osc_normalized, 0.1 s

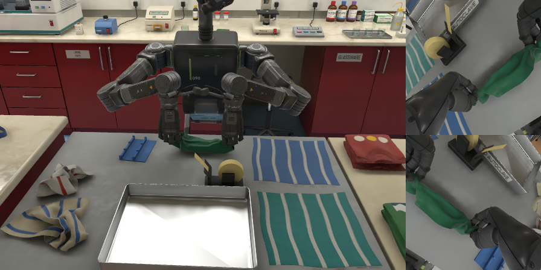R 487 -98 858, -47 -5 -88, 88 8 -47, 0, tips 17 50 119, 26 59 126, 4 56 124, -12 53 122, -28 55 109. L 492 101 857, -47 5 -88, -88 8 47, 0, tips 19 -51 120, 23 -63 128, 4 -44 121, -12 -48 121, -27 -50 109. Base. Camera 1590 65 1520, -86 -5 -51, -5 100 0

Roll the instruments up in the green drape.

[0.006, 0.000, 0.003, -0.005, 0.042, 0.000, 1.00, 0.000, 0.000, 0.000, 0.000, 0.000, 0.000, 0.000, 0.000, 0.000, 0.000, 0.000, 0.000, 0.000, 0.000, 0.000, 0.004, -0.001, 0.003, 0.006, 0.040, 0.000, 1.00, 0.000, 0.000, 0.000, 0.000, 0.000, 0.000, 0.000, 0.000, 0.000, 0.000, 0.000, 0.000, 0.000, 0.000, 0.000, 0.000, 0.000, 0.000]
